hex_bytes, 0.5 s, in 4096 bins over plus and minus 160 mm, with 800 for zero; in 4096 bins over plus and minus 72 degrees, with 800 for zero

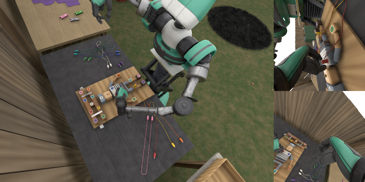R -111 415 592, 0 100 0, -84 0 -55, 8, tips 22 31 125, 21 63 125, 5 45 116, -9 32 67, -20 34 61. L -40 854 415, -56 71 43, -61 0 -79, 12, tips 23 -27 125, 21 -63 126, 6 -44 119, -9 -33 67, -20 -34 60. Base. Camera 928, 11 88 46, 99 -12 0

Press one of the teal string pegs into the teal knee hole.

7578268FE7FF81C863E9A8008008008008008008008008008008008008008008007ED7FD6D87E980E7EFE7480080080080180D8017F68017EC800800800800800800800800800
